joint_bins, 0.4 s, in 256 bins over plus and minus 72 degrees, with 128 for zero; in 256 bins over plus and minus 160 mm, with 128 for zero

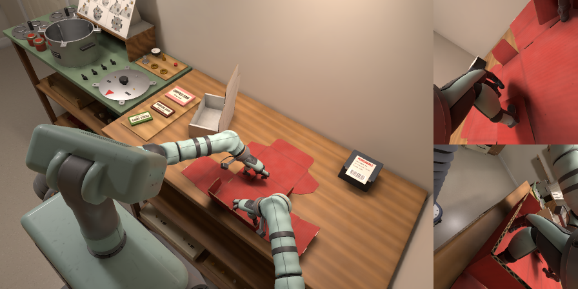R joints 37 25 -38 90 88 -82 -29, 444 -42 14, 14 1 -99, -5 100 1, 76, tips 14 -5 105, 17 84 105, 3 84 105. L joints 57 14 -36 43 91 -59 -40, 603 27 15, 11 -11 -99, -38 91 -14, 26, tips 13 -13 90, 13 -66 91, 5 -37 62. Torso joints 324. Base. Camera -64 -301 1005, 52 42 -75, 65 -76 4

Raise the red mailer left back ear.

128 128 128 128 128 128 128 241 128 128 128 128 128 128 128 128 128 126 130 128 132 128 129 130 80 129 127 128 128 128 128 128 128 128 128 128 128 128
